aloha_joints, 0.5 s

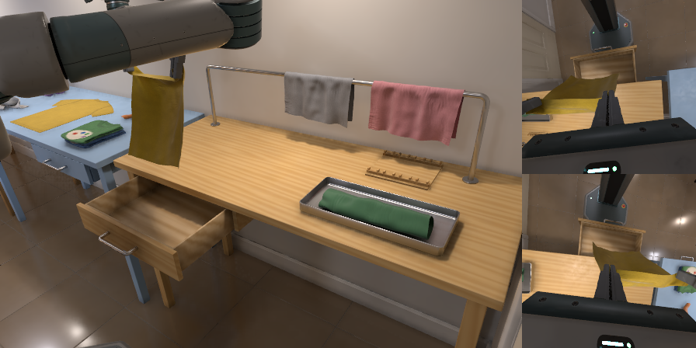R joints 91 29 -76 95 107 -100 70, 573 -94 1172, -20 17 -96, 3 98 17, 2. L joints 120 29 -121 96 -48 72 -127, 571 120 1171, -20 -18 -96, -4 98 -18, 2. Torso joints 806. Base. Camera -124 -929 1419, 68 55 -48, 60 -80 -8
[2.097, 0.506, -2.108, 1.678, -0.841, 1.260, -2.224, 0.02, 1.590, 0.512, -1.322, 1.655, 1.870, -1.742, 1.214, 0.02, 0.806, 0.000, 0.000, 0.000]

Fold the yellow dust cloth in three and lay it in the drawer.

[2.104, 0.509, -2.109, 1.689, -0.842, 1.259, -2.216, 0.03, 1.593, 0.514, -1.321, 1.665, 1.873, -1.744, 1.223, 0.03, 0.806, 0.000, 0.000, 0.000]
